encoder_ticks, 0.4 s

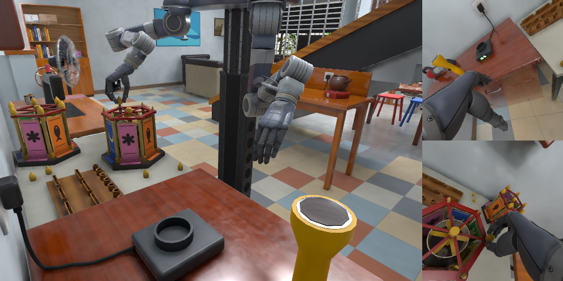R joints 62 76 -106 129 32 -93 100, 394 -232 957, 0 0 -100, 87 -50 0, 13, tips 16 33 125, 24 61 125, 6 61 126, -10 42 59, -21 40 54. L joints 28 1 22 117 27 -92 -43, 350 379 893, 0 0 -100, -100 0 0, 96, tips 15 12 123, 21 -106 124, 4 -106 125, -13 -107 122, -28 -104 102. Torso joints 623. Base. Camera 969 647 1181, -74 -56 -37, -60 80 1
2752,2908,838,3518,2411,985,3185,13,16,33,125,24,61,125,6,61,126,-10,42,59,-21,40,54,2367,2060,2298,3378,2356,1001,1561,96,15,12,123,21,-106,124,4,-106,125,-13,-107,122,-28,-104,102,623,0,0,2048

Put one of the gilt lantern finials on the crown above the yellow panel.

2754,2897,817,3511,2391,995,3189,0,16,39,123,23,58,125,6,57,125,-10,41,60,-21,40,54,2368,2061,2298,3378,2356,1001,1560,96,15,12,123,21,-106,124,4,-106,125,-13,-107,122,-28,-104,102,623,0,0,2048
